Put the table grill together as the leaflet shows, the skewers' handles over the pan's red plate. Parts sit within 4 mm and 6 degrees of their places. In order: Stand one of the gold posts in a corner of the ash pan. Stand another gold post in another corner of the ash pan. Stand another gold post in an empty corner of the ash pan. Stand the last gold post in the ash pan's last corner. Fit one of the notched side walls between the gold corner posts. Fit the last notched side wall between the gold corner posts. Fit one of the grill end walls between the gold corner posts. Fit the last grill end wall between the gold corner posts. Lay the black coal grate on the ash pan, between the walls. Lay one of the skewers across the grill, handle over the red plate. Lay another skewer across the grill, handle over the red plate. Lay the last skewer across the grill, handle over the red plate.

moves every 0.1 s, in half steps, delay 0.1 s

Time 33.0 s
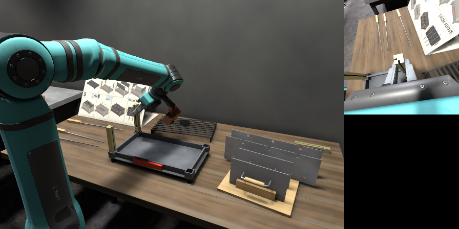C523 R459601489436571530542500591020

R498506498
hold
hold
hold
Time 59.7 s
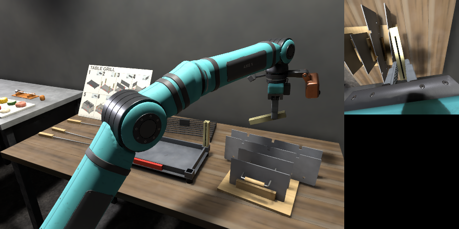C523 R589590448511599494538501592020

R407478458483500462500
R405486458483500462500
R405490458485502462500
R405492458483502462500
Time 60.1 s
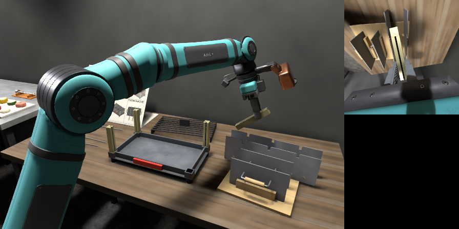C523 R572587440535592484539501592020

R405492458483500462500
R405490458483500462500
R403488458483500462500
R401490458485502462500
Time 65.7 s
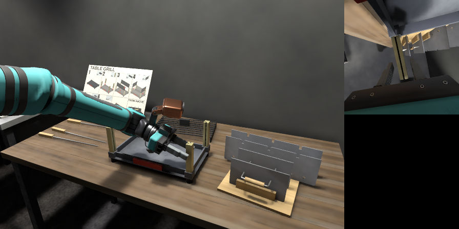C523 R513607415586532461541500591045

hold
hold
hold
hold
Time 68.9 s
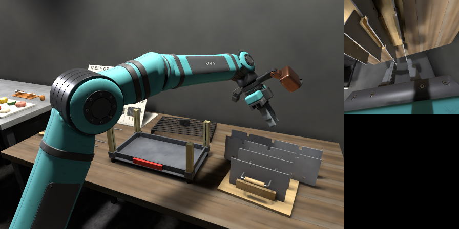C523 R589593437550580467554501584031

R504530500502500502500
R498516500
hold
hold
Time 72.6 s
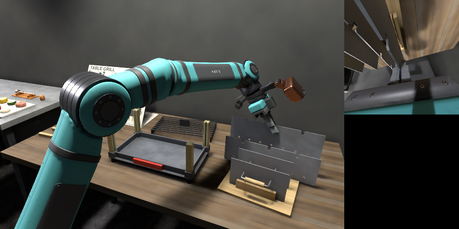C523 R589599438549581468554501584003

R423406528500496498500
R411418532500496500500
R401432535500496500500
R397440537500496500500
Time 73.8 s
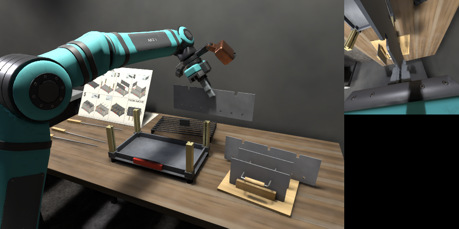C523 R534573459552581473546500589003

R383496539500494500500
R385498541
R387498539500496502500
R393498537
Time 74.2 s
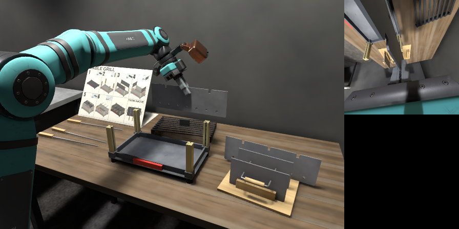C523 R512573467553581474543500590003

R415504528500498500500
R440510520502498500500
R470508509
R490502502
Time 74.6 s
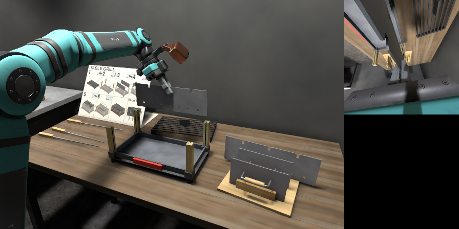C523 R497575472553581475542500591003

hold
hold
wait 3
R502494496
hold
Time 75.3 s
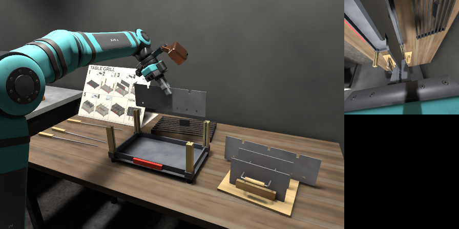C523 R496575472553581476542500591003

hold
hold
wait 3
R500502496
R500508494
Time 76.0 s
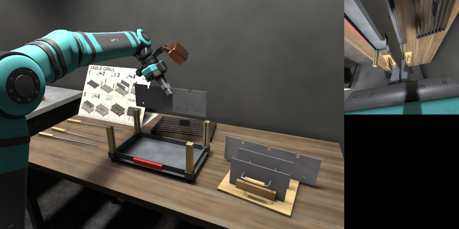C523 R497575472553581476542500591003

R502510494
R500508496
R500508498
R500510498
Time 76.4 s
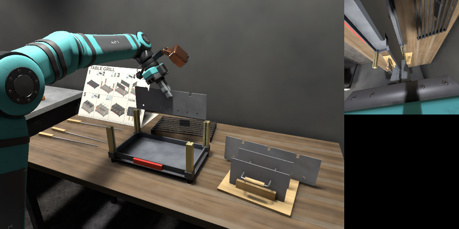C523 R497578472553581476542500591003

R500508498
R500506498
R498504498
R498504496
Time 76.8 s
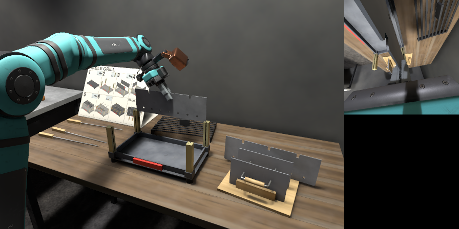C523 R497581472553581476542500591003

R500502496
hold
hold
hold
R498502498
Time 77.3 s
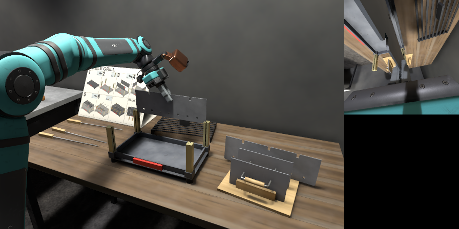C523 R497582472553581476542500591003

R498514498
R500530498
R500542498
R500552496
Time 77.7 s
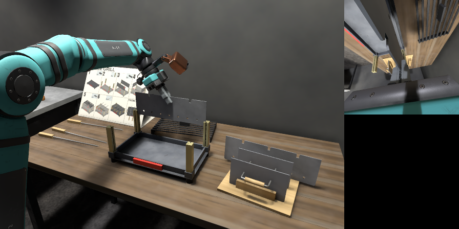C523 R497585472553581476541500591003

R498556496
R498558496
R500556498
R500548498
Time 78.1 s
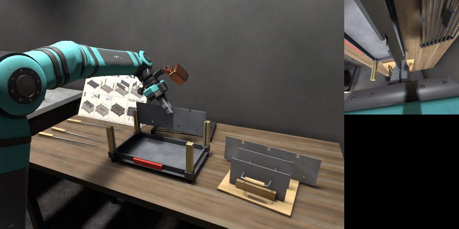C523 R497597472553581476542500591003

R500536498
R498522496
R500512496500500500528
hold
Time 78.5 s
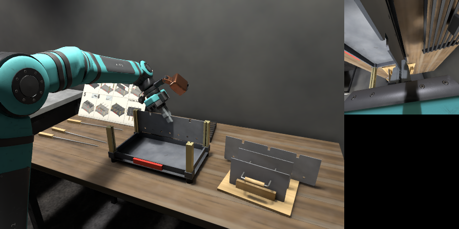C523 R497605472553581476542500591003

hold
hold
hold
R500498498
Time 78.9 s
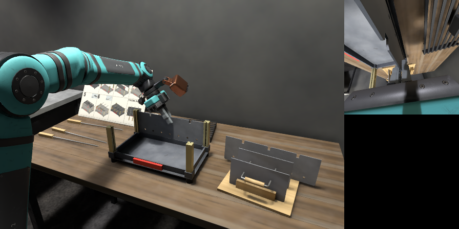C523 R497606472553581476541500591015

hold
hold
hold
R500486496
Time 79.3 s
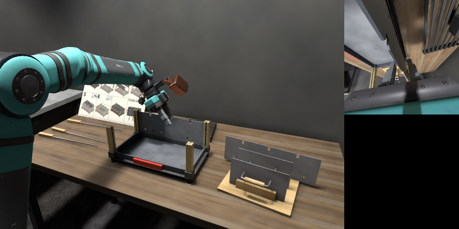C523 R497606472553581475542500591031

R500470496
R506446494
R516428490
R545424473500502500500
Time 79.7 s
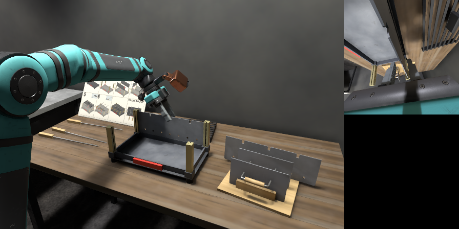C523 R498600471553581475542500591031

R573432458
R595450446500504500500
R603462443500504500500
R607474441500506498500
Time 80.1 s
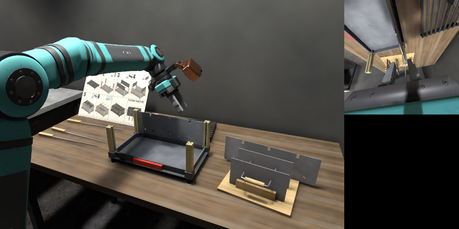C523 R511589464552581475543500590031

R606480439500506498500
R606486437500506498500
R606490439500506500500
R608494439498506500500
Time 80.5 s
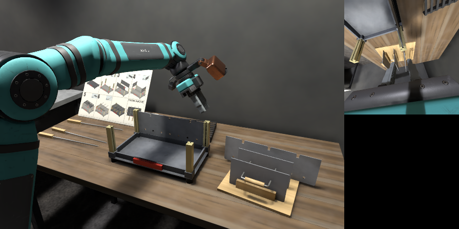C523 R532585453551581473546500589031

R608500439498506500500
R606506439500506498500
R604512439500506498500
R605520441
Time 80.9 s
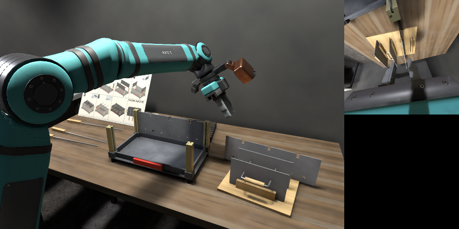C523 R550586443550581470550501587031

R603528441500504498500
R599534443500504498500
R595540448500504498500
R581542456498504500500
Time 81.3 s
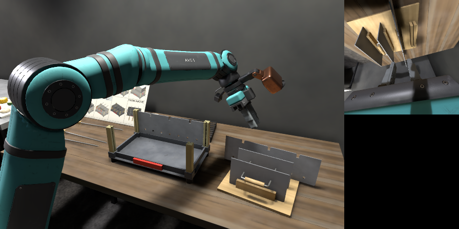C523 R572592431549581469552501585031

R563538464
R537530477
R516520488
R502510496
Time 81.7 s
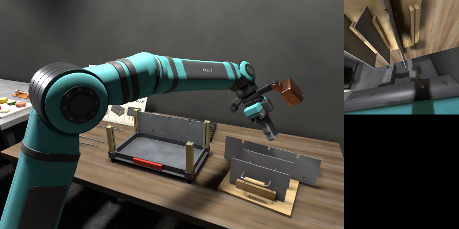C523 R583600425548581467554502584031

hold
hold
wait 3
R496496502
hold
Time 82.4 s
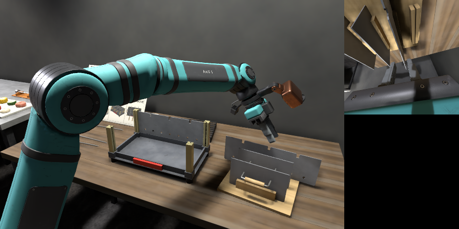C523 R583601424549581467554502584031

hold
hold
R496512500
R496530500502500498500
R496550500
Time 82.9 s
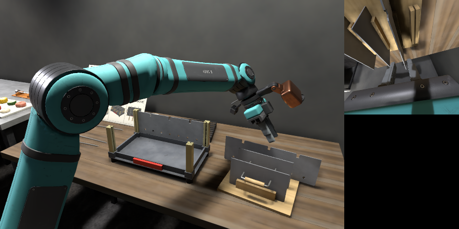C523 R583601425549581467554502584031

R498558500
R498552500
R498540500
R496522500
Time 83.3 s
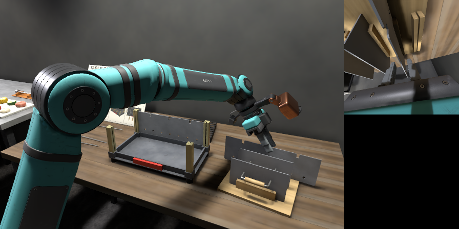C523 R583612425549581468554501584031

R498512500
hold
hold
R498496498500500500470
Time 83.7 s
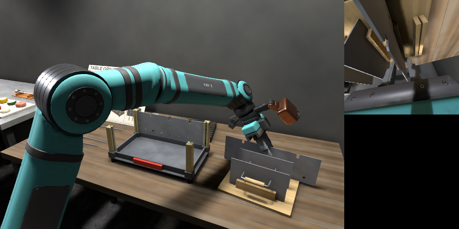C523 R583615425549581468554501584031

hold
hold
hold
hold
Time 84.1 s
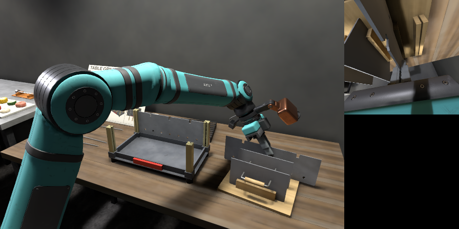C523 R583615425549581468554501584002

hold
R498486500
R498472500
R498452500
R496436500
R490418500
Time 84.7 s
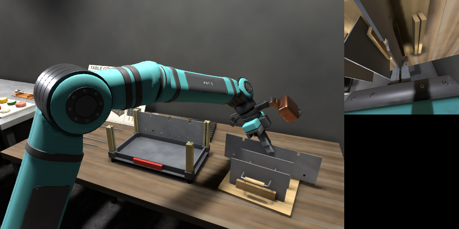C523 R583613425549581468554501584003

R480400501
R456392501500498500500
R432394504
R410406506500496498500
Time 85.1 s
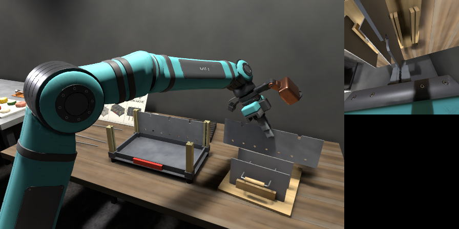C523 R580596425549581468553501585003

R400420507500496498500
R392434507500496500500
R386444507500496500500
R380454507500494500500
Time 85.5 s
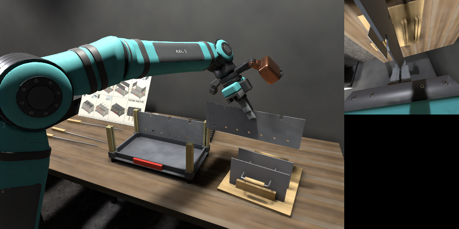C523 R562580426550581469551501586003

R376464505500494500500
R374474505500494500500
R374484507500496500500
R374492507500496500500
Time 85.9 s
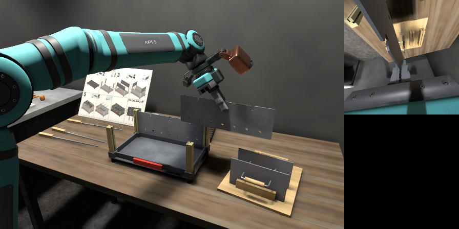C523 R542574427551581471548501588003

R374496507500494500500
R372496507
R372496507502496500500
R372496505502496502500
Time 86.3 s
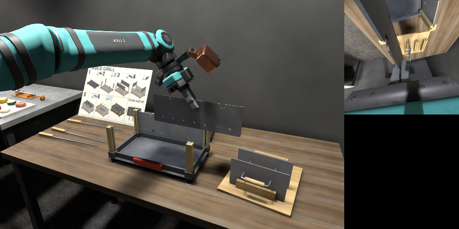C523 R516573429553580473545500589003

R374498505500494502500
R376498505
R382500507500496500500
R404506504
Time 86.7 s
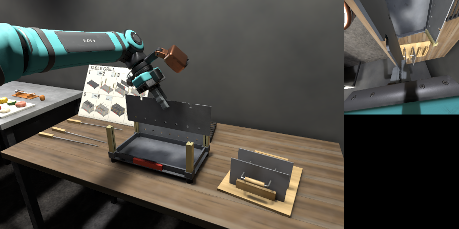C523 R492573430553581475542500591003

R432510502
R466510501
hold
hold
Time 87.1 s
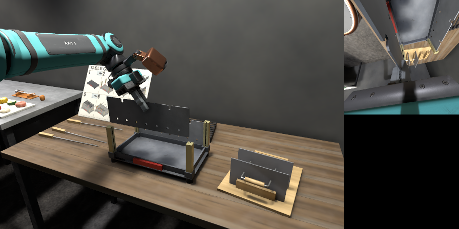C523 R478575431554581476541500591003

hold
R498494498
hold
hold
R500494496
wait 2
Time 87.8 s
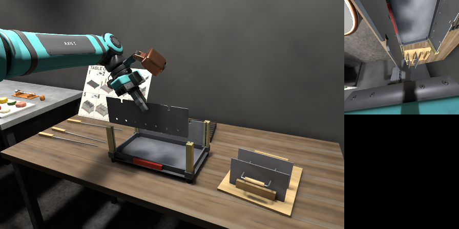C523 R478575431553581475542500591003

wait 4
R500502498
R500508498
R500512496
R500510496
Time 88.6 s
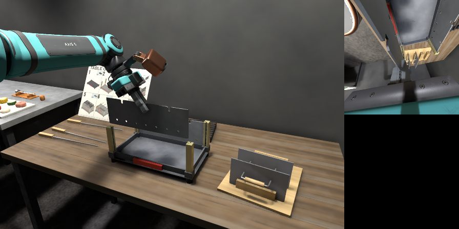C523 R478576431553581476542500591003

R500508498
R500508498
R498508498
R498508498
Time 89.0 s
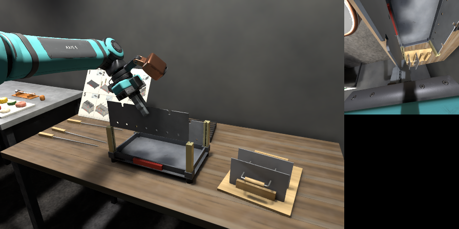C523 R478579431553581475542500591003

R498506498
R500506498
hold
hold
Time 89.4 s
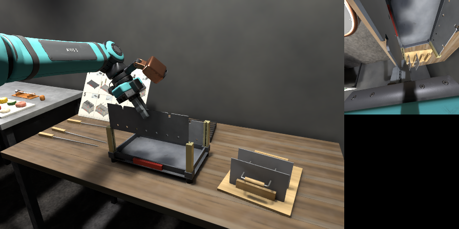C523 R478581431553581475542500591003

R498494498
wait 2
R500504498
R500514498
R498530498
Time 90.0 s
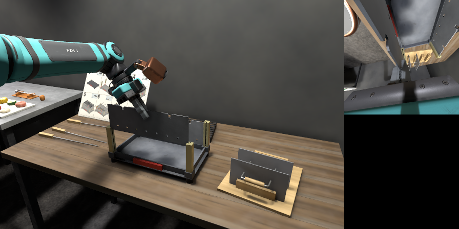C523 R478582431553581476542500591003

R498542498
R498554498
R500558498
R498558498
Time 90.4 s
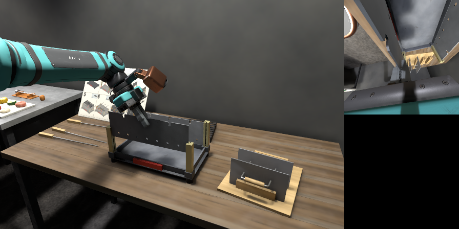C523 R478590431554581476542500591003

R498556498
R498548496
R500538498
R500522498
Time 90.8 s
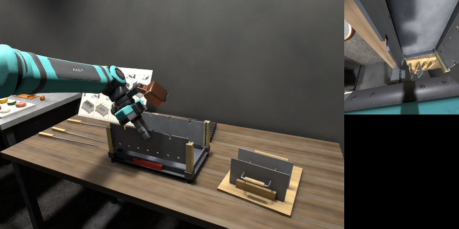C523 R478602431554581476541500591003

R500512498500500500528
hold
R498500496
R500500498
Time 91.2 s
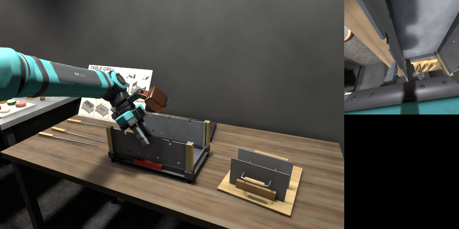C523 R478606431553581475542500591031

hold
hold
hold
R500486498
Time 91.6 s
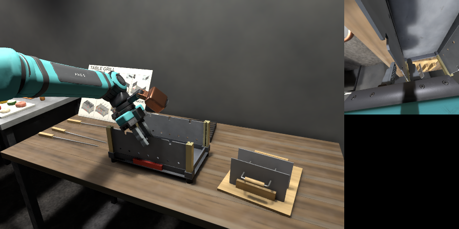C523 R478606431553581475542500591031

R500470498
R500444498
R506424496
R538420489500502498500
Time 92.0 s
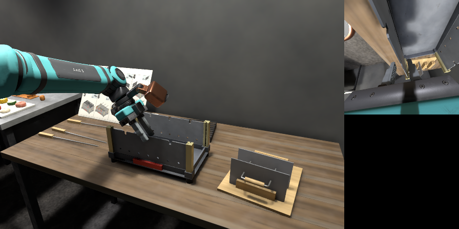C523 R478601431553581475541500591031

R574432484500502498496
R603458477498504496500
R615480475498504496500
R621498473498506494500
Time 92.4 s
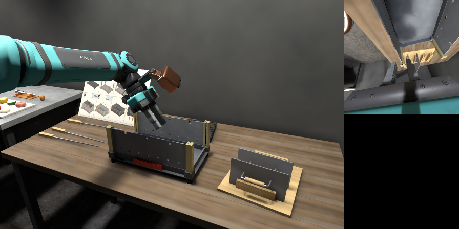C523 R492588428554580474543500590027

R623506473498506494500
R621512473496506492500
R621514475496504492500
R621514475496506492500
